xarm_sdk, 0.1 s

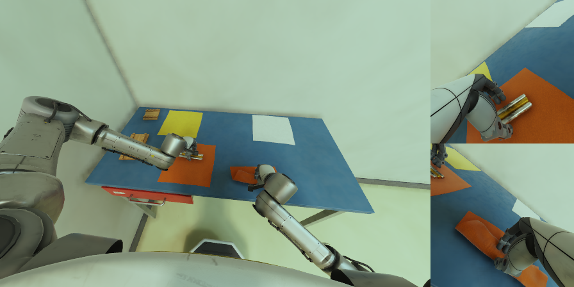R 451 -163 159, 4 -1 -100, 100 -1 4, 16, tips 16 36 134, 25 68 135, 6 69 134, -11 66 131. L 572 183 159, -1 0 -100, -100 7 1, 52, tips 13 -16 134, 25 -85 136, 7 -85 136, -12 -86 132. Base. Head 6 50. Camera 131 9 796, 64 7 -77, 11 -99 0
right.set_servo_cartesian([450.7, -162.9, 158.6, 178.0, 0.4, 89.6])
right.set_gripper_position(133)
right.move_thumb(16.2, 35.7, 133.6)
right.move_index(24.7, 67.6, 135.2)
right.move_middle(6.4, 68.7, 134.5)
right.move_ring(-11.5, 66.4, 131.2)
left.set_servo_cartesian([572.3, 183.5, 159.2, 179.6, -0.1, -94.0])
left.set_gripper_position(429)
left.move_thumb(13.0, -16.4, 134.0)
left.move_index(25.1, -84.8, 135.5)
left.move_middle(7.0, -85.2, 135.9)
left.move_ring(-11.6, -85.6, 131.6)
base.move(0.0, 0.0, 0.0)
head.move(6.0, 50.1)

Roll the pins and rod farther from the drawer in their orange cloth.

right.set_servo_cartesian([452.4, -163.1, 156.7, 177.5, 0.3, 88.5])
right.set_gripper_position(112)
right.move_thumb(16.1, 40.2, 132.3)
right.move_index(24.4, 64.2, 134.8)
right.move_middle(6.4, 67.8, 134.6)
right.move_ring(-11.5, 64.3, 131.2)
left.set_servo_cartesian([571.4, 183.6, 153.8, 179.6, -0.1, -94.0])
left.set_gripper_position(418)
left.move_thumb(13.4, -17.0, 134.0)
left.move_index(25.0, -85.1, 135.6)
left.move_middle(6.0, -84.2, 134.9)
left.move_ring(-11.6, -85.0, 131.6)
head.move(6.1, 50.1)
